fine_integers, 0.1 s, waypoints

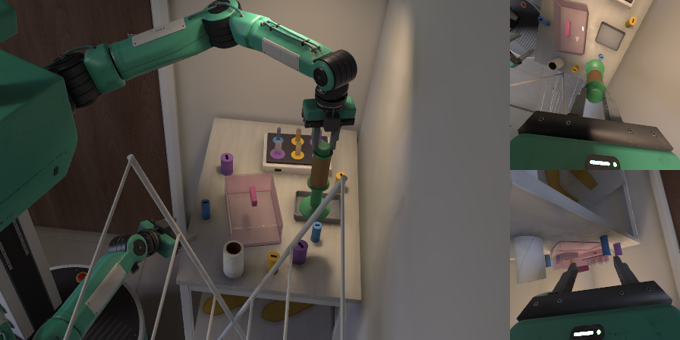R 400 223 90, 12 87 -47, -99 14 1, 70. L 696 403 414, 1 0 -100, 80 61 1, 31. Base. Camera 1033 -545 1334, -33 61 -72, 86 51 3
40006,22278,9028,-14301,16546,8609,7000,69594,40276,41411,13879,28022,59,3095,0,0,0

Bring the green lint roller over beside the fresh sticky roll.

40027,22264,9056,-14249,16616,8580,7000,63067,39640,44224,20749,23473,-61,33,16,31,-3
